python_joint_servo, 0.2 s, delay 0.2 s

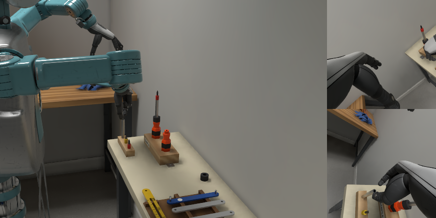R joints 103 16 -109 106 61 -45 53, 444 58 121, 0 0 -100, 61 79 0, 12, tips 15 28 124, 15 66 125, 6 44 74. L joints 126 67 -97 135 78 -82 69, 420 246 292, 0 0 -100, -100 0 0, 96, tips 15 12 123, 21 -106 124, 4 -106 125. Torso joints 320. Base. Camera 91 -1351 705, 32 88 -36, 94 -33 3
right.servo_j([1.796, 0.284, -1.899, 1.854, 1.063, -0.783, 0.921])
right.gripper.move(0.012)
right.move_thumb(0.015, 0.028, 0.124)
right.move_index(0.015, 0.066, 0.125)
right.move_middle(0.006, 0.044, 0.074)
left.servo_j([2.192, 1.169, -1.687, 2.351, 1.358, -1.437, 1.199])
left.gripper.move(0.096)
left.move_thumb(0.015, 0.012, 0.123)
left.move_index(0.021, -0.106, 0.124)
left.move_middle(0.004, -0.106, 0.125)
torso.move(0.320)
base.move(0.000, 0.000, 0.000)

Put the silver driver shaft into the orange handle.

right.servo_j([1.729, 0.280, -1.920, 1.834, 0.978, -0.768, 0.945])
right.gripper.move(0.013)
right.move_thumb(0.015, 0.027, 0.125)
right.move_index(0.015, 0.066, 0.126)
